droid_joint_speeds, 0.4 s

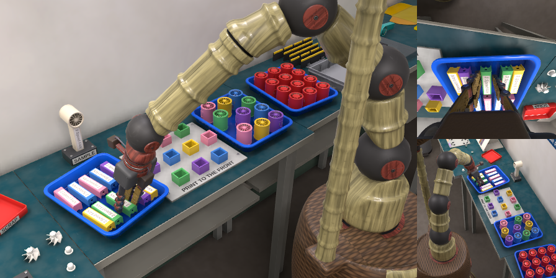R joints -68 13 26 96 -29 34 -112, 329 553 831, 34 14 -93, -39 92 0, 30. Torso joints 48. Base. Camera -565 781 1660, 72 -38 -58, -47 -88 -1

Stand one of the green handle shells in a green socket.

[0.00, 0.00, 0.00, 0.00, 0.00, 0.00, 0.00, 0.85, 0.000, 0.000, 0.000, 0.000]
